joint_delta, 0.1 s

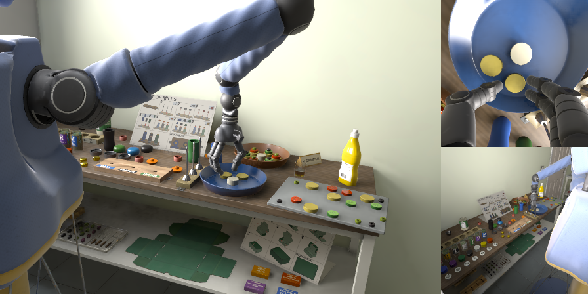R joints -21 119 2 122 -58 12 5, 546 -570 45, 0 1 -100, -59 81 0, 46, tips 0 -35 177, 15 33 178, -15 33 178. Torso joints 549. Base. Camera -792 -680 577, 94 10 -32, 12 -99 5

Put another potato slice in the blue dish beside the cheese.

R546507484496480530487505t500498500i500503500m500503500 B500500500
